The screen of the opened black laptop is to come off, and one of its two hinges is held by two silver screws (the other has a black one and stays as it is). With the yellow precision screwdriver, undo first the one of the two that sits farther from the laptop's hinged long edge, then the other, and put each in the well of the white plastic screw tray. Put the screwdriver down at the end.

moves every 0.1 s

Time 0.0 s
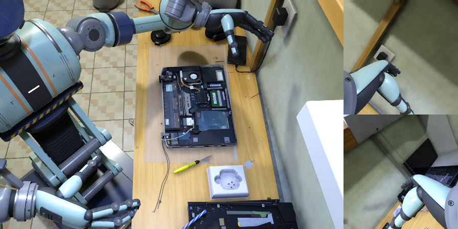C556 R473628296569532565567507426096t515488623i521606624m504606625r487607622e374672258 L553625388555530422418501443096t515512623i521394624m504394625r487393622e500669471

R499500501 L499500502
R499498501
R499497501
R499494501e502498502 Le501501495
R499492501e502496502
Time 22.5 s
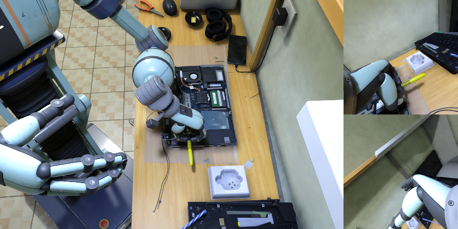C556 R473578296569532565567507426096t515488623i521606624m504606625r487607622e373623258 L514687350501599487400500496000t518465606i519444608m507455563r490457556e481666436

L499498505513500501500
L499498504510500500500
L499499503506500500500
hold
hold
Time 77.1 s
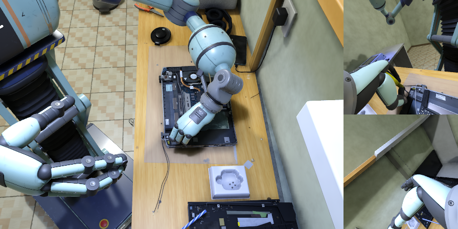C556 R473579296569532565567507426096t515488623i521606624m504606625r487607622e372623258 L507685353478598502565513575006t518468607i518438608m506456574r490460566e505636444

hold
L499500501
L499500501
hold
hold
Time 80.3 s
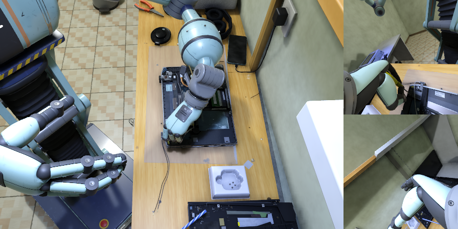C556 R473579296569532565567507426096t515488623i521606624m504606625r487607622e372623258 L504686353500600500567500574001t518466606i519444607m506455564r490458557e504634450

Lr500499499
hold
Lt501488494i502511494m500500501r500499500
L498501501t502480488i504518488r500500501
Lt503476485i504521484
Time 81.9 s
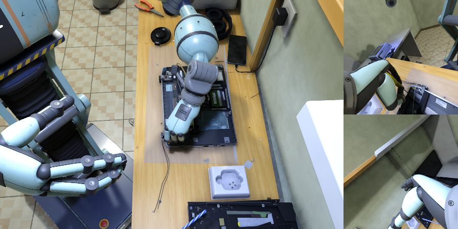C556 R473579296569532565567507426096t515488623i521606624m504606625r487607622e372623258 L504686353500600500551500586001t516466607i519445608m506455564r490457556e503633454

L500501501
L500501501500495499500
L500501500500488499500
L501501500500485500500
L501501501499484500500
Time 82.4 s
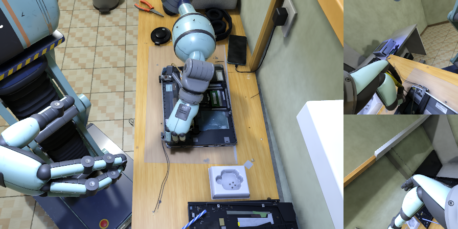C556 R473579296569532565567507426096t515488623i521606624m504606625r487607622e372623258 L504686353500600501538499592001t516466607i519445608m506455564r490457556e503633456

L501501501499487500500
hold
hold
hold
L500501501500495499500
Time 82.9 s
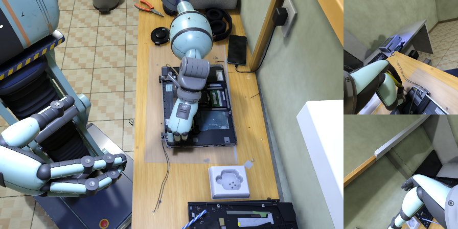C556 R473579296569532565567507426096t515488623i521606624m504606625r487607622e372623258 L504686353499600501528500596001t516466607i519445608m506455564r490457556e502632457

L500501501500487499500
L500501500500482499500
L501501501500481500500
L501501501499481500500
L501501501499482499500
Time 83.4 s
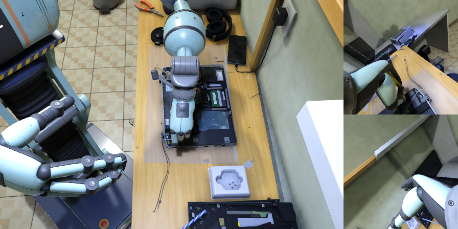C556 R473579296569532565567507426096t515488623i521606624m504606625r487607622e372623258 L505685353499600501498499600001t516466607i519445608m506455564r490457556e500633460

L500501501500486499500t505475483i505522482
L500501501
hold
hold
hold
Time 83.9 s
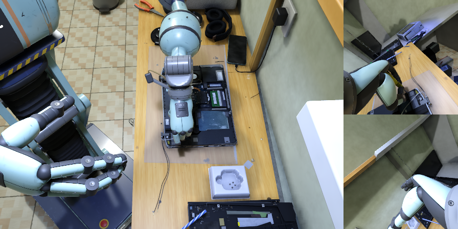C556 R473579296569532565567507426096t515488623i521606624m504606625r487607622e372623258 L505685353500600501486499599001t517466607i519445608m506455563r490457556e500634460

L501501501t504479488i504518486m500500499r499499499
L502501502499499500500t504484491i503515489
L502501503499488500500t503486493i502513491
L502501503500473499500t503488495i502511493
L501501502500464499500t501490496i501509494
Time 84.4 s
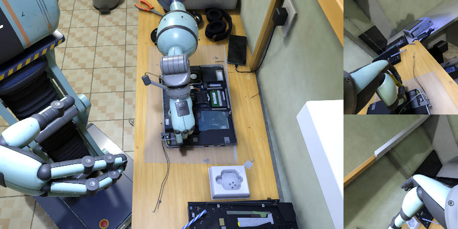C556 R473579296569532565567507426096t515488623i521606624m504606625r487607622e372623258 L506685353500600500468500595001t518466607i520445608m506455563r489456555e498636461

L500501502500461499500t501491496
L501501502500460499500t501492496i501508495r500500501
L501501503500460499500t501492497i501507496
L501501503500461499500
L501501503500461499500t501493497
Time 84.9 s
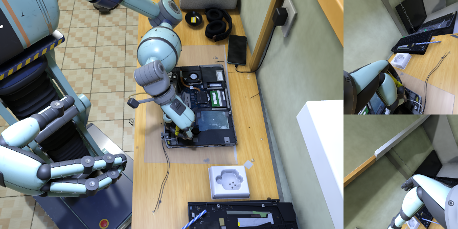C556 R473579296569532565567507426096t515488623i521606624m504606625r487607622e372623258 L506685354500600500412500548001t518466607i519445608m506455563r489456556e491652449

L500501503499463499500i501506496
L498501505495476497500
L496502507491490495500
L496502510488497494500
L496502510488500493500t501494498i501505497
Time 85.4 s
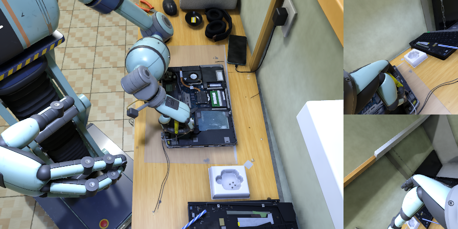C556 R473579296569532565567507426096t515488623i521606624m504606625r487607622e372623258 L505686356506599488401507513001t519466607i519445608m506455562r489456556e485660447

L497501506492500495500t500498499i500502499
Lt499500500i500499500
Lt500501500
Lt500502500i500499500
Li500499500
